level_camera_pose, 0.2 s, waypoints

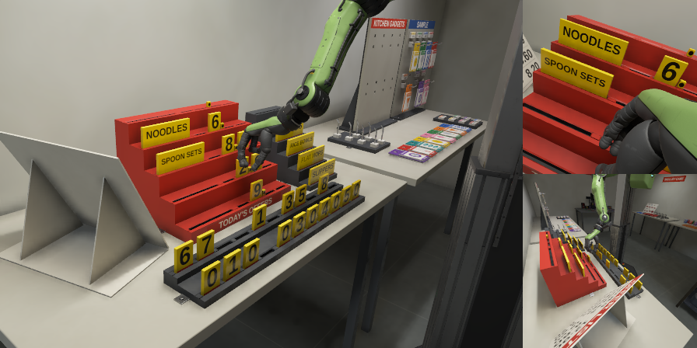R -4 374 1019, -23 95 -21, -80 -6 59, 17, tips 15 31 124, 23 63 125, 6 63 126, -10 40 66. Base. Camera 526, 2 36 93, 100 -7 0
R499593505477595479420494559017t500500500i500500500m500500500r500500500 B500500500

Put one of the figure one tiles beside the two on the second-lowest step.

R506601485479594473419499559017r500500499
